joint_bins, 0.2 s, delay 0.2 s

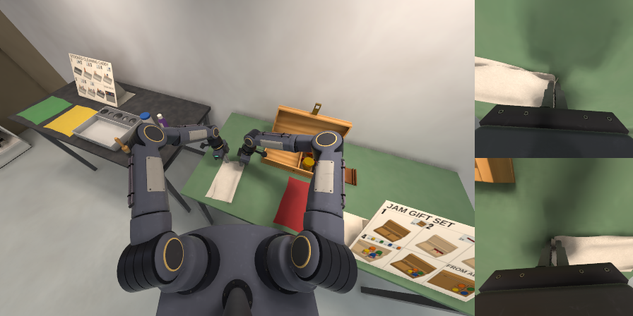R joints 16 79 44 77 -70 55 -27, 545 -27 15, 0 22 -98, -98 21 5, 9. L joints 10 75 25 66 -32 53 -80, 564 60 16, -12 -33 -94, 98 -21 -5, 2. Torso joints 585. Base. Head 0 55. Camera 46 0 788, 57 0 -82, 0 -100 0

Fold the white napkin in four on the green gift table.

128 128 130 129 127 129 129 0 128 126 128 130 128 128 128 0 127 128 128 128 128 128
